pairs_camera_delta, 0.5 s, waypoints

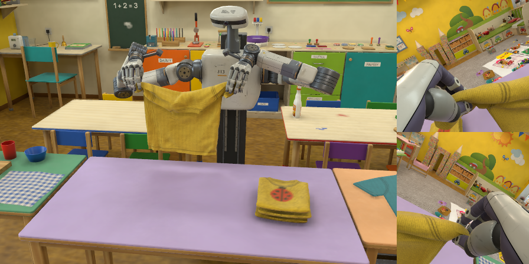R -246 -183 1562, 10 98 -17, -12 -15 -98, 0, tips 17 38 124, 23 53 126, 2 48 126, -12 47 122, -28 49 109. L 121 -168 1514, -35 93 -8, 19 16 97, 0, tips 14 -39 125, 20 -51 126, 5 -50 126, -12 -46 122, -28 -49 110. Camera 752, -1 -93 -37

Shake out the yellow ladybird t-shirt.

R: position x=+5 y=+43 z=+48 rotation rx=+2.8 ry=+0.2 rz=-0.4 thumb thumb_x=+2 thumb_y=+30 thumb_z=-14 index index_x=-4 index_y=-18 index_z=-8 middle middle_x=+3 middle_y=-8 middle_z=-4 little little_x=+0 little_y=+1 little_z=+1 | L: position x=+3 y=+43 z=+47 rotation rx=+3.0 ry=+0.3 rz=-0.7 thumb thumb_x=+5 thumb_y=-32 thumb_z=-15 index index_x=-1 index_y=+19 index_z=-9 middle middle_x=+0 middle_y=+11 middle_z=-6 ring ring_x=+0 ring_y=+0 ring_z=+0 little little_x=+0 little_y=-1 little_z=+0
